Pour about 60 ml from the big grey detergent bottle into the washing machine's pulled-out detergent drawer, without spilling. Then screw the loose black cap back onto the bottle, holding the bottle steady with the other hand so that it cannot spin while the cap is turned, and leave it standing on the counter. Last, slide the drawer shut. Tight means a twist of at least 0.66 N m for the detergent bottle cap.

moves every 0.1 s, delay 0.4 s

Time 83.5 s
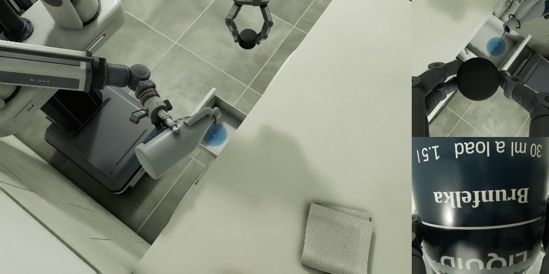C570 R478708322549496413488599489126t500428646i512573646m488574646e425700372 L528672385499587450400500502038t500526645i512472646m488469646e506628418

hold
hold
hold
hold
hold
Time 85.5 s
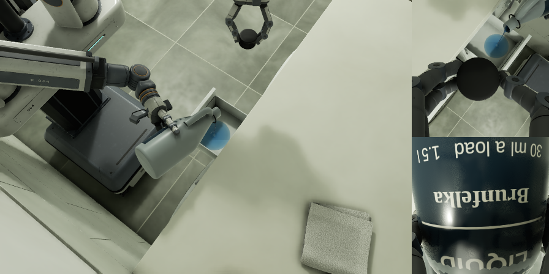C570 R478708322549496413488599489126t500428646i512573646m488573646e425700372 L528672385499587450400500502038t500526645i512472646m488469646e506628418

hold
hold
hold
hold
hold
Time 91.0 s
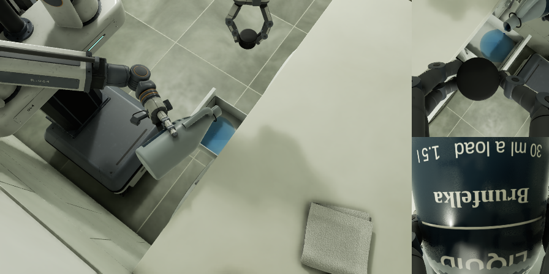C570 R478710322549499413497600498126t500428646i512573646m488573646e425700372 L528672385499587450400500502038t500526645i512472646m488469646e506628418

hold
hold
hold
hold
hold
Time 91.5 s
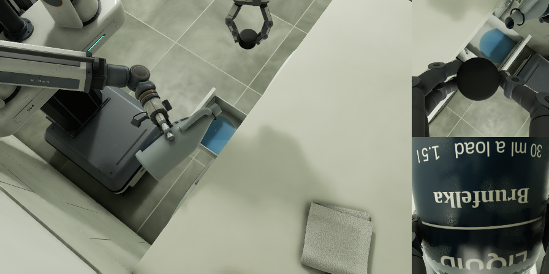C570 R478711322549501413507600505126t500428646i512573646m488573646e425700372 L528672385499587450400500502038t500526645i512472646m488469646e506628418

hold
R500499500502500498500
R500500501505500495500
R502501503508500491500
R503502504510500487500
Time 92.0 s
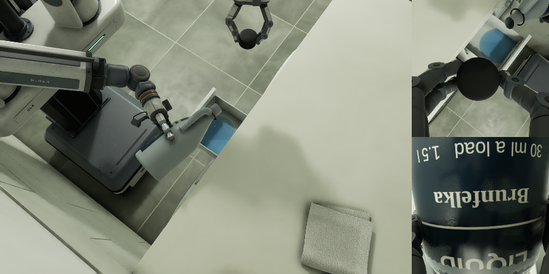C570 R478711322549501413507600505126t500428646i512573646m488573646e425700372 L528672385499587450400500502038t500526645i512472646m488469646e506628418

R505503506512500485500
R507503507514500485500
R509502508514500485500 Lt500473490
R509501508514500484500
R510500508513499484500
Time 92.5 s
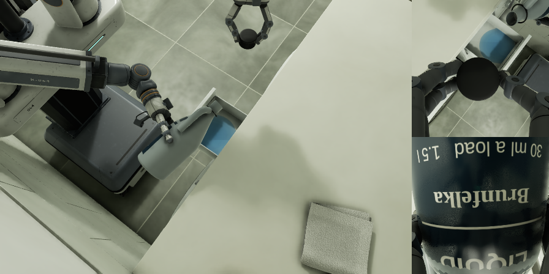C570 R479713324549506413523595519126t500428646i512573646m488573646e426699373 L528672385499587450400500502038t500526645i512472646m488469646e506628418

R510500508513498485500
R509500504513497486500
R508500501513497487500
R505499498510497490500
R503499498506498493500
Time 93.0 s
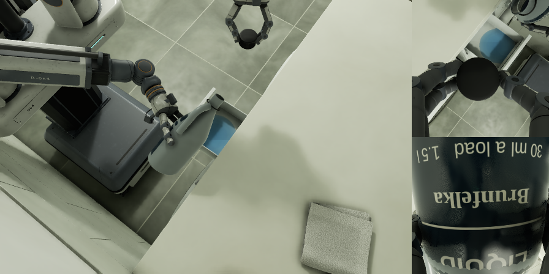C570 R484715327552512416545580540126t500428646i512573646m488573646e429698375 L528672385499587450400500502038t500526645i512472646m488469646e506628418

hold
R500498500501499499500
hold
hold
hold
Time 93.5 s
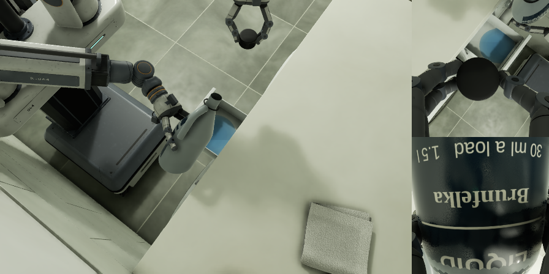C570 R488716328558516420557562554126t500428646i512573646m488573646e429696373 L528672385499587450400500502038t500526645i512472646m488469646e506628418

R498496500 L499497500
R498491500e499493500 L499491500e500493500
R499482500e499485500 L499483500e500485500
R499474500e500478501 L498475500e500477500
R499475500e500478501 L498475500e500477500
